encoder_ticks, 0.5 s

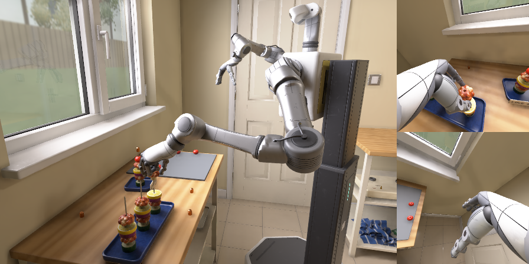R joints 91 50 -58 111 -111 96 -104, 559 -58 429, 0 0 -100, 100 0 0, 104, tips 9 -10 133, 25 112 135, 7 113 135, -11 113 131. L joints -42 45 34 122 35 -58 73, 300 698 166, 39 -16 -91, -38 -92 0, 27, tips 13 -18 134, 17 -74 136, 7 -49 68, -11 -47 60. Torso joints 786. Base. Camera -397 1192 536, 67 -70 -26, -73 -69 -1
3082,2621,1387,3309,788,3136,868,104,9,-10,133,25,112,135,7,113,135,-11,113,131,1570,2555,2438,3440,2443,1388,2878,27,13,-18,134,17,-74,136,7,-49,68,-11,-47,60,786,0,0,2048

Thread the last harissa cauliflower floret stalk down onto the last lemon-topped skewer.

3081,2621,1386,3310,786,3136,869,104,9,-10,133,25,112,135,7,113,135,-11,113,131,1599,2511,2377,3382,2386,1446,2859,12,10,-31,132,18,-63,132,7,-48,68,-11,-47,60,788,0,0,2048
